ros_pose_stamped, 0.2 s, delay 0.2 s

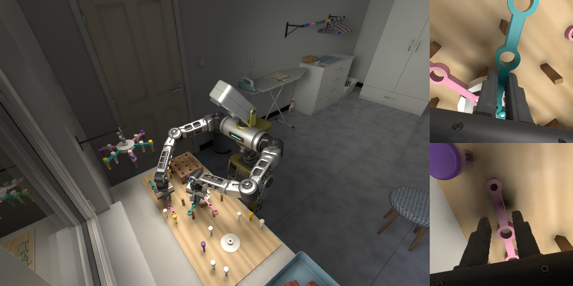R 548 -187 48, 0 0 -100, -99 15 0, 28. L 445 -7 119, 5 -11 -99, 40 -91 12, 11. Base. Camera 855 687 1113, -52 -62 -59, -74 67 -6
right_pose: {position: {x: 0.5480, y: -0.1874, z: 0.0475}, orientation: {x: -0.652, y: 0.758, z: 0.003, w: 0.000}}
right_gripper: {position: 0.0277}
left_pose: {position: {x: 0.4446, y: -0.0068, z: 0.1193}, orientation: {x: 0.976, y: 0.207, z: 0.012, w: 0.061}}
left_gripper: {position: 0.0107}
base: {forward: 0.0000, left: 0.0000, turn_left: 0.000}

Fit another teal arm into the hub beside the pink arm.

right_pose: {position: {x: 0.5480, y: -0.1871, z: 0.0470}, orientation: {x: -0.652, y: 0.758, z: 0.001, w: 0.001}}
left_pose: {position: {x: 0.4425, y: -0.0102, z: 0.1123}, orientation: {x: 0.978, y: 0.201, z: 0.012, w: 0.059}}
left_gripper: {position: 0.0000}
